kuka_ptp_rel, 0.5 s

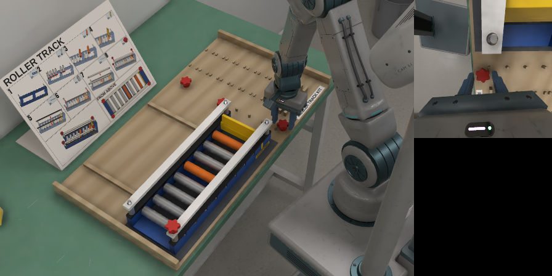R joints 7 28 -10 135 15 19 -136, 398 -95 862, 0 0 -100, 96 27 0, 41. Torso joints 538. Base. Camera -303 790 2088, 50 -42 -76, -68 -73 -4

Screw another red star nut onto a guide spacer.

PTP_REL {A1 0.77, A2 1.27, A3 0.81, A4 -0.09, A5 0.28, A6 -1.16, A7 -0.32}
GRIP(1.4)
